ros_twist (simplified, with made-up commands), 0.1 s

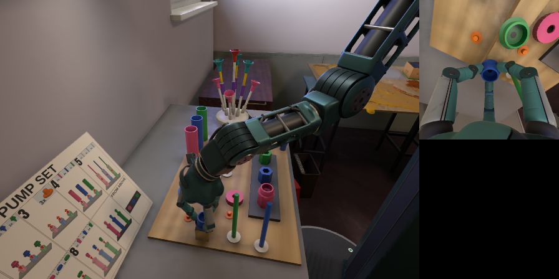R 383 397 75, 0 0 -100, -94 -34 0, 31, tips 0 -22 153, 22 12 152, -22 13 152. Base. Camera 176 685 549, 44 -70 -56, -85 -52 -2

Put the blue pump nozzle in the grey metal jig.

twist: {linear: {x: 0.001, y: 0.001, z: 0.095}, angular: {x: 0.00, y: 0.00, z: 0.00}}
gripper: {position: 0.015}
thumb: {thumb_x: 0.000, thumb_y: 0.000, thumb_z: 0.000}
index: {index_x: 0.000, index_y: 0.000, index_z: 0.000}
middle: {middle_x: 0.000, middle_y: 0.000, middle_z: 0.000}
cmd_vel: {linear: {x: 0.000, y: 0.000}, angular: {z: 0.00}}
